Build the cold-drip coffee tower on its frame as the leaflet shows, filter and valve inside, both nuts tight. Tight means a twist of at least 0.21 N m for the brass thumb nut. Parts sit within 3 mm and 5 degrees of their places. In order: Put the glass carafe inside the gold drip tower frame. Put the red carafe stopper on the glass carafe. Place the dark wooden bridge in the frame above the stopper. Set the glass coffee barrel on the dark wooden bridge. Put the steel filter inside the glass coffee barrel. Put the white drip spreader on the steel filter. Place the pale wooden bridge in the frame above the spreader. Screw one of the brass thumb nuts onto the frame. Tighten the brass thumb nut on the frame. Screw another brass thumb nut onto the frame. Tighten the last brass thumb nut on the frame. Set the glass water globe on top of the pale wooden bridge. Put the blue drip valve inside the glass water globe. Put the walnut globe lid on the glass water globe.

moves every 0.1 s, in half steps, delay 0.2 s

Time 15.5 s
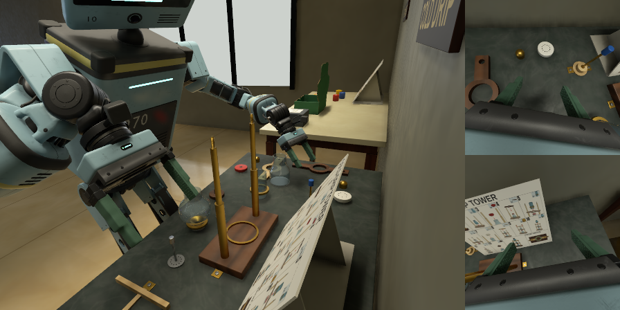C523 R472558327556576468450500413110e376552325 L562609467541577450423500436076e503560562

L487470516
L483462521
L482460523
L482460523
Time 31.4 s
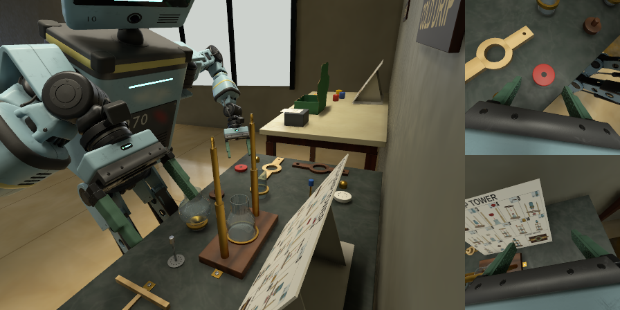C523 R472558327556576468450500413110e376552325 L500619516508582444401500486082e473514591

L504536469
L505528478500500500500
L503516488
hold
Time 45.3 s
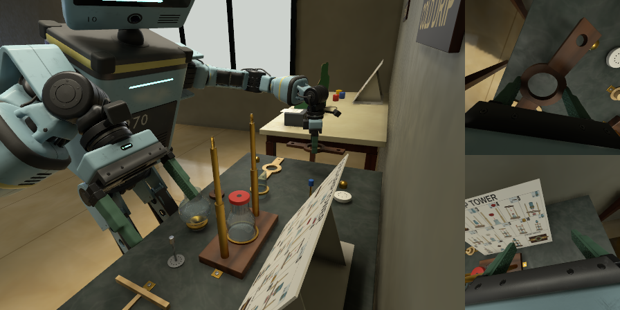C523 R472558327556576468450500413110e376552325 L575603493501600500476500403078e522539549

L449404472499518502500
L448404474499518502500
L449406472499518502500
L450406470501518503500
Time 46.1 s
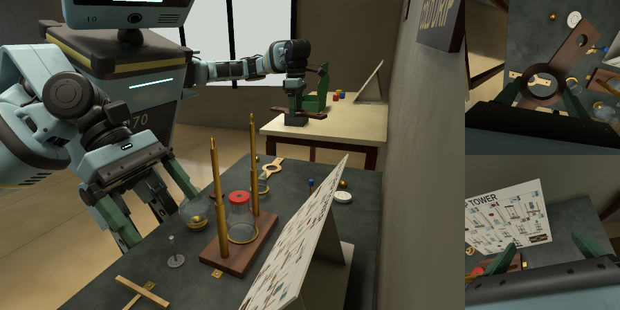C523 R472558327556576468450500413110e376552325 L553562481500600500452500412078e523526550

L441416454502524501500e511424463
L442420448500526500500e508420460
Re498498499 L441434439500528500500e505422452
L442442431500532500500e503424441
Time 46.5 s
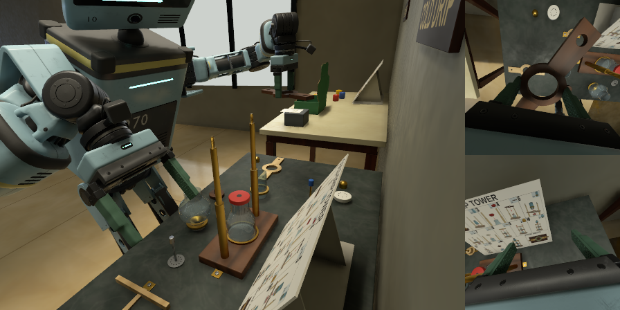C523 R472558327556576468450500413110e376552325 L541542473500600500437500422078e526513543

L445460419499534502500e506442429
L448480411499536502500e509462417
L451502404500536500500
L454516403500536500500
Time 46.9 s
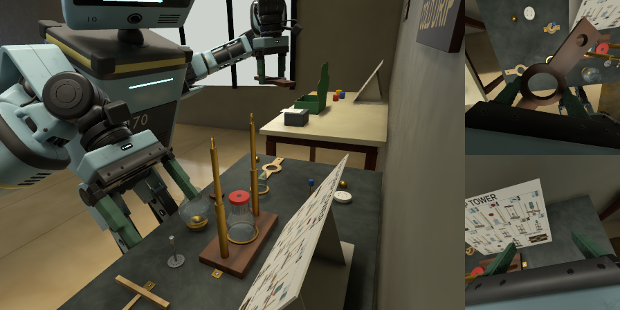C523 R472558327556576468450500413110e376552325 L528530457500600500421500439078e527498531

L452522402498536499500
L450522406498534499500
L445520408500534500500
L443520409499534502500
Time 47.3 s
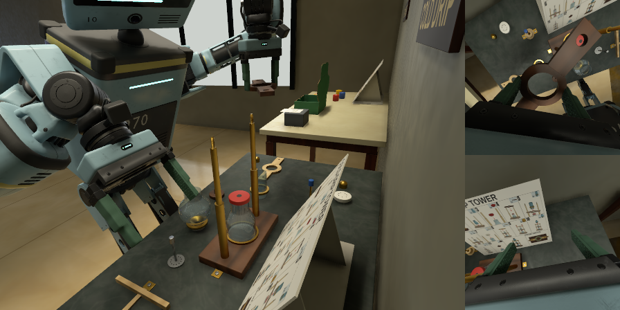C523 R472558327556576468450500413110e376552325 L518532436500600501407500463078e529495510

L439520412497534501500e479498409
L437520413498534499500
L437516417498530499500
L439518423500528500500
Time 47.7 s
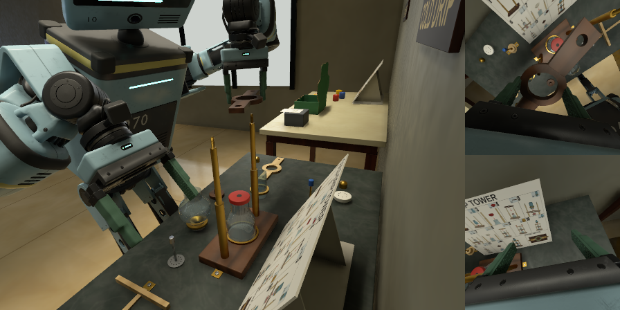C523 R472558327556576468450500413110e376552325 L505537416499600501401500488078e526496489

L453514441500522500500
L469510461498516499500
L486504481
hold
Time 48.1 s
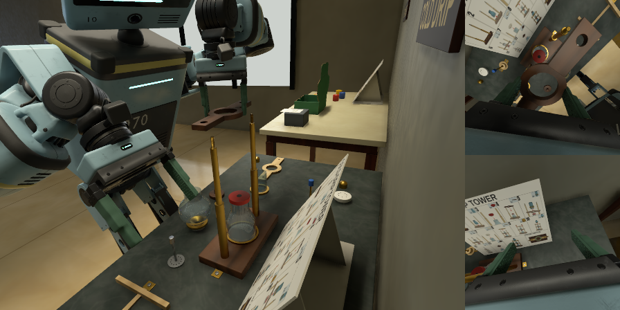C523 R472558327556576468450500413110e376552325 L492541400500600501400500509078e519497471

hold
hold
L516498498
L529500497
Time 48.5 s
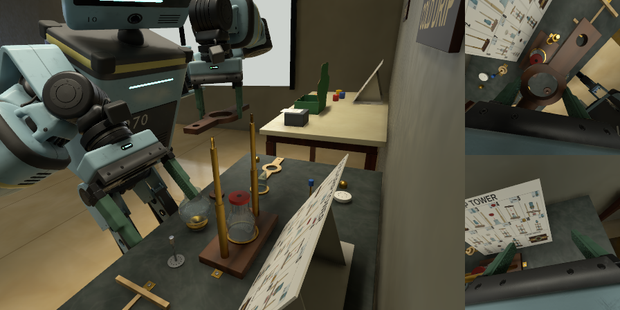C523 R472558327556576468450500413110e376552325 L491541398500600500401500512078e518497469

L536506498
L534512497
L523520497
L507528499
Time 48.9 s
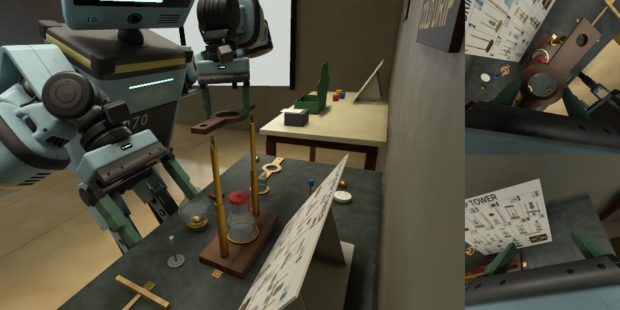C523 R472558327556576468450500413110e376552325 L495542397500600500401500512078e518498470

L500530500
L498526499
L500514500
hold
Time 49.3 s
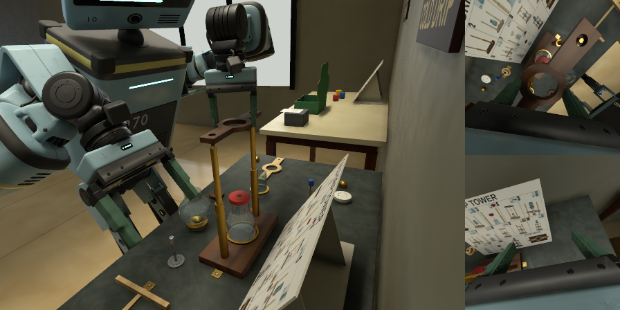C523 R472558327556576468450500413110e376552325 L498547397500600500401500512078e520501470

L500500500
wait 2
L497502501
L497504501
L500508500
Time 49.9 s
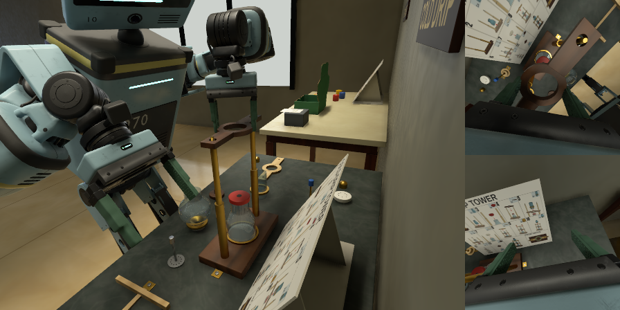C523 R472558327556576468450500413110e376552325 L498549397500600500401500512078e520502470

L500510500
L500510500
L500508500
hold
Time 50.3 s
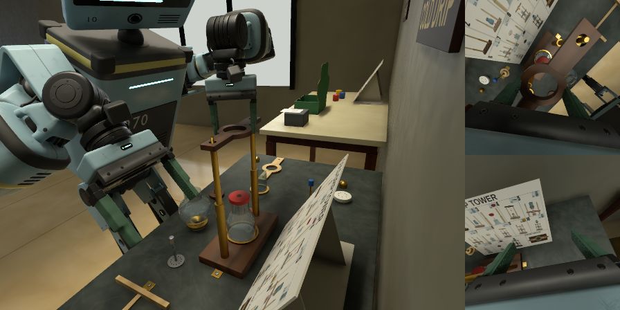C523 R472558327556576468450500413110e376552325 L498551397500600500401500512078e520503470

L500502500
hold
hold
L500520500
L500542500
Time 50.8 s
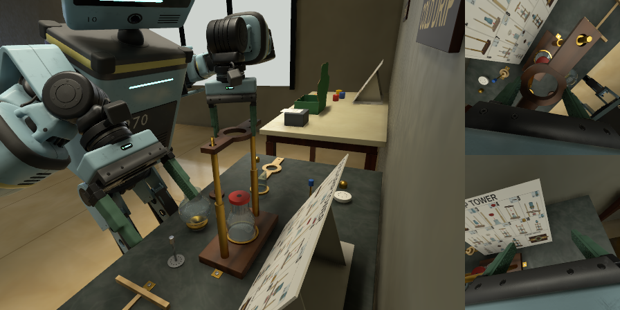C523 R472558327556576468450500413110e376552325 L498552397500600500401500512078e520504470

L500556500
L500560500
L500564500
L500564500
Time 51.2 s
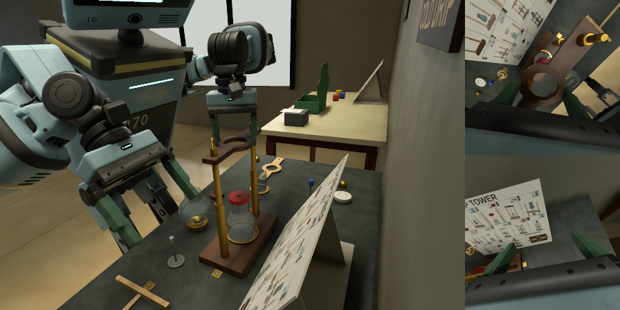C523 R472558327556576468450500413110e376552325 L498560397500600500401500512078e521508470

L500564500
L500562500
L500554500
L500546500
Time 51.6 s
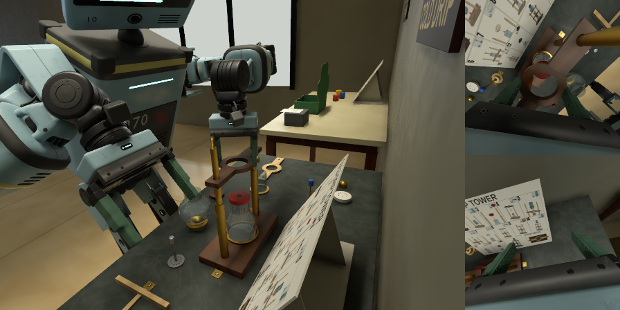C523 R472558327556576468450500413110e376552325 L498574397500600500401500512078e522516470

L498532499
L500520500
L500508500
hold
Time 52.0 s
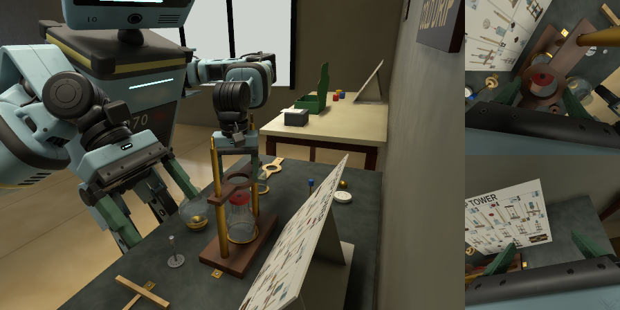C523 R472558327556576468450500413110e376552325 L498584397500600500401500512078e522521470

hold
L500500500499500502520
hold
L500500500500500500500
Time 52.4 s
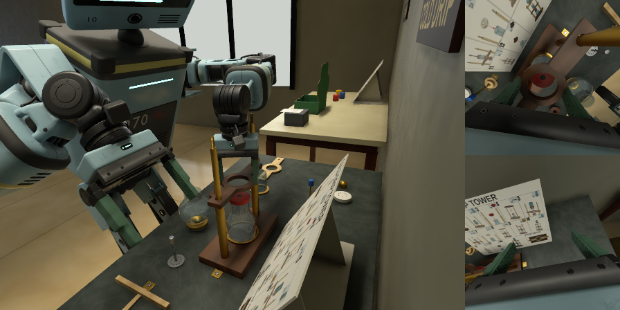C523 R472558327556576468450500413110e376552325 L498585397500600500401500512078e522522469

hold
hold
hold
L500478500e500480500
L500456500
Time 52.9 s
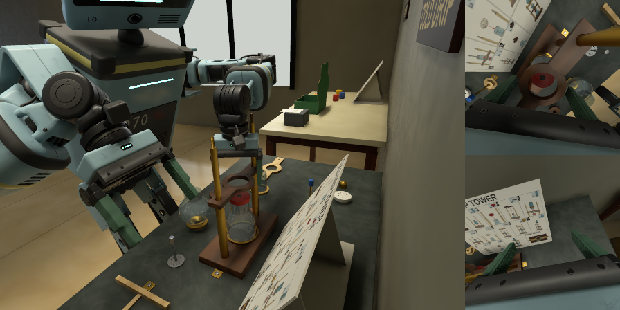C523 R472558327556576468450500413110e376552325 L498586397500600500401500512098e522522470

L502442501
L502436505498496499494
L509422510496490500500
L513414516491486501489
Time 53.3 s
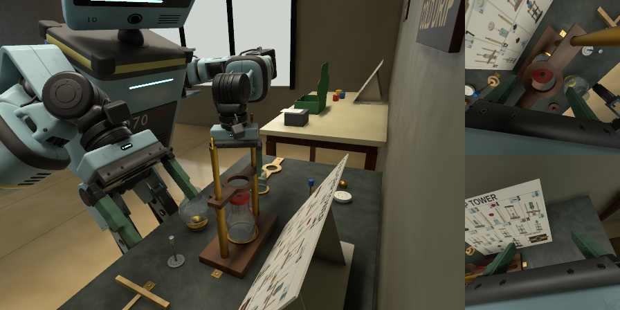C523 R472558327556576468450500413110e376552325 L498578397500600500401500512098e522517470

L515406521489482500500
L520400526487480499492
L522400531486478498500
L522412540485476500500
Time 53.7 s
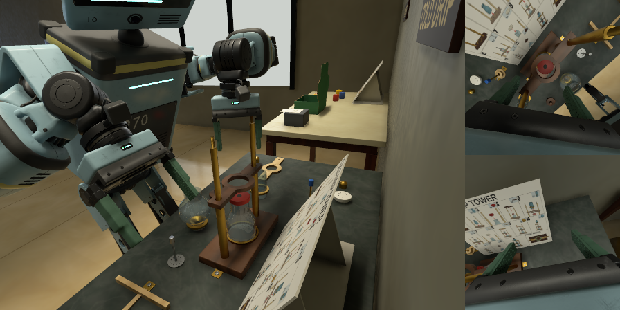C523 R472558327556576468450500413110e376552325 L501559400501600493400501502087e524508477

L523450559480478500500
L525496575479482498500e526506608
L521542576483490499500e522528604
L513570568486496498500
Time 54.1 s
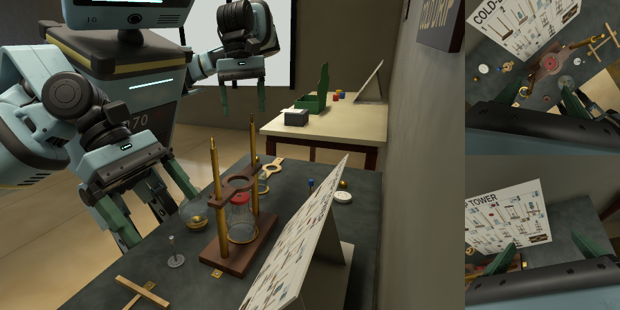C523 R472558327556576468450500413110e376552325 L505541409503598481401500485079e528500492

L507586561488498497500
L507588557490500498500
L507588557489502500500
L508586560489504500500
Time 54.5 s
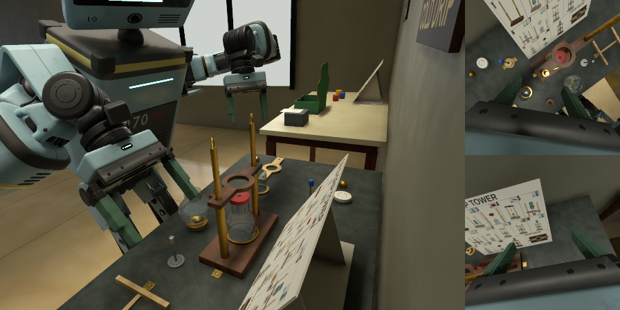C523 R472558327556576468450500413110e375552325 L509555425507595469402500480079e532509513

L509584562488504497500e482550594
L511582563486504496500e472544594
L512578566484506498500e460542607
L515574569484508498500
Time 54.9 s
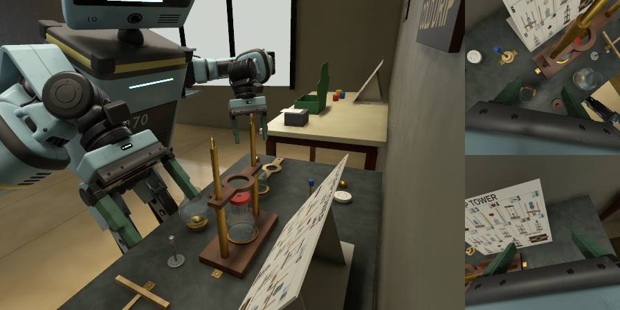C523 R472558327556576468450500413110e375552325 L510574438507592461402500482079e530522532

L517568570484510498500
L516560565484510498500
L513544553486508498500
L509530536490506498500
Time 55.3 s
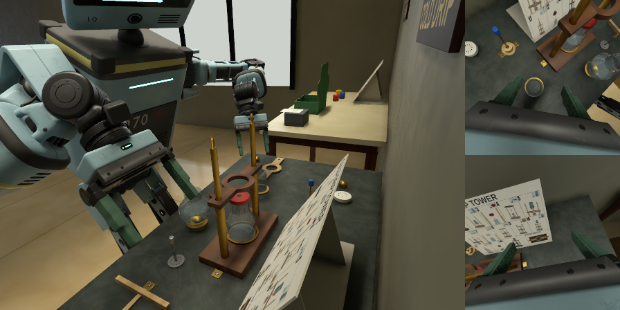C523 R472558327556576468450500413110e375552325 L513590453506586450401500488079e520530555

L506516518
hold
L500500500500500500500
hold
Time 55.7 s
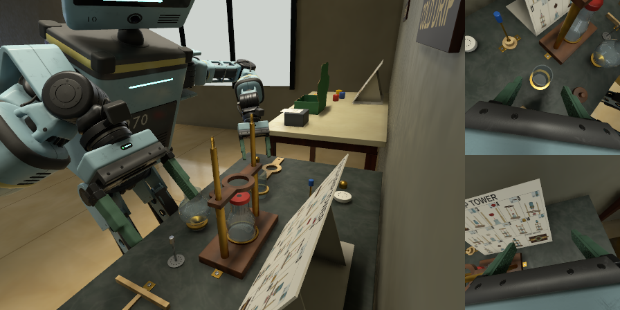C523 R472558327556576468450500413110e376552325 L515597461505582443400500492079e511530566

L501502498
L501516492499500502500
L501530483
L501540477
L501546472
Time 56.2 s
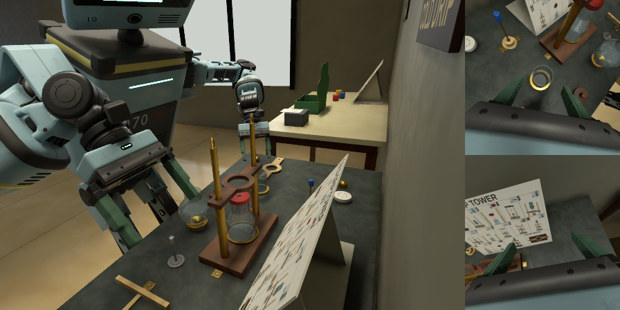C523 R472558327556576468450500413110e376552325 L516599460504582443400500492079e512531565

L503546473e524522464
L502544475
L503538477
L501530483
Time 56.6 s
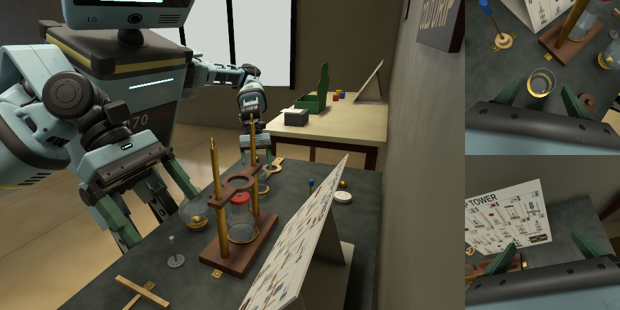C523 R472558327556576468450500413110e376552325 L516608455504582443400499493079e517536558

L501516492
L499504497
hold
L500500500500500500460
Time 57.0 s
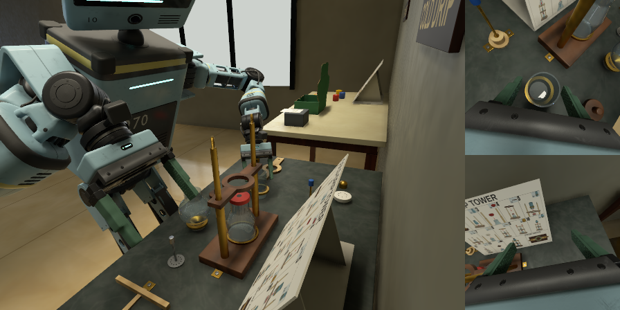C523 R472558327556576468450500413110e376552325 L516615451504582443400500493079e519540554

L500500500500500500460
L500500500500500500460
L500500500500500500460
L500500500500500500490
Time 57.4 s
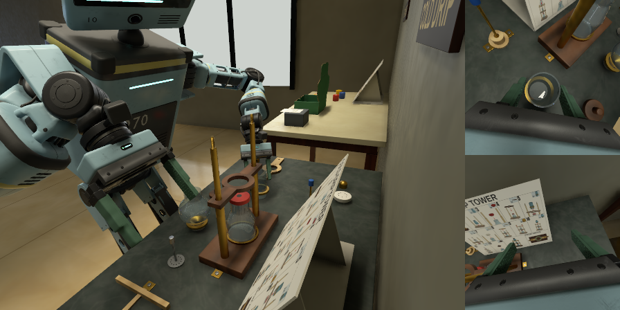C523 R472558327556576468450500413110e376552325 L516615451504582443400500492057e519540554

L500500500500500500490
L500500500500500500490
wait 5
L500478500
L500454500
L503430493500498500500
